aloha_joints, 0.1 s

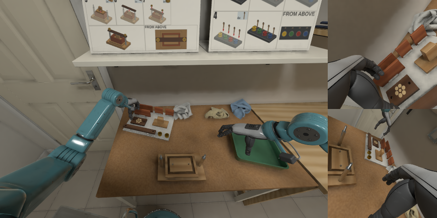R joints 66 69 -68 119 81 -52 -7, 439 -233 189, 0 0 -100, 60 80 0, 96, tips 15 -12 123, 21 106 124, 4 106 125. L joints 38 26 -17 92 26 -78 13, 587 284 132, 0 0 -100, -100 6 0, 75, tips 15 -2 125, 21 -92 125, 4 -92 125. Torso joints 316. Base. Head 11 43. Camera 146 15 617, 72 13 -68, 18 -98 0
[0.663, 0.459, -0.290, 1.600, 0.446, -1.367, 0.227, 0.78, 0.015, -0.002, 0.125, 0.021, -0.092, 0.125, 0.004, -0.092, 0.125, 1.147, 1.209, -1.188, 2.079, 1.415, -0.904, -0.114, 1.00, 0.015, -0.012, 0.123, 0.021, 0.106, 0.124, 0.004, 0.106, 0.125, 0.316, 0.000, 0.000, 0.000, 0.184, 0.753]

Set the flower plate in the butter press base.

[0.707, 0.434, -0.306, 1.458, 0.451, -1.280, 0.172, 0.77, 0.015, -0.002, 0.124, 0.021, -0.091, 0.126, 0.004, -0.091, 0.125, 1.132, 1.278, -1.172, 2.067, 1.585, -0.906, -0.365, 1.00, 0.015, -0.012, 0.123, 0.021, 0.106, 0.124, 0.004, 0.106, 0.125, 0.316, 0.000, 0.000, 0.000, 0.184, 0.753]
